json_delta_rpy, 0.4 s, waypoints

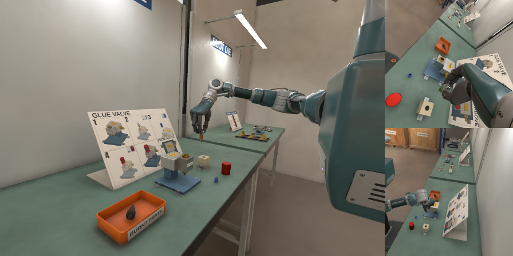R 515 -255 192, 0 0 -100, 17 99 0, 16, tips 16 30 124, 24 61 125, 6 61 125, -10 43 56, -22 42 51. Base. Camera 157 412 339, 51 -84 -18, -85 -53 5

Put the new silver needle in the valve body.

{"arm": {"position": {"x": -18.1, "y": 144.0, "z": 13.0}, "rotation": {"roll": 0.1, "pitch": 0.1, "yaw": 0.0}, "grip": 0.01, "thumb": {"thumb_x": 1.9, "thumb_y": 20.0, "thumb_z": -6.9}, "index": {"index_x": -1.9, "index_y": -10.8, "index_z": -3.9}, "middle": {"middle_x": -0.2, "middle_y": -9.6, "middle_z": -3.9}, "ring": {"ring_x": -0.2, "ring_y": 0.3, "ring_z": -0.2}, "little": {"little_x": 0.4, "little_y": 0.0, "little_z": 0.0}}}
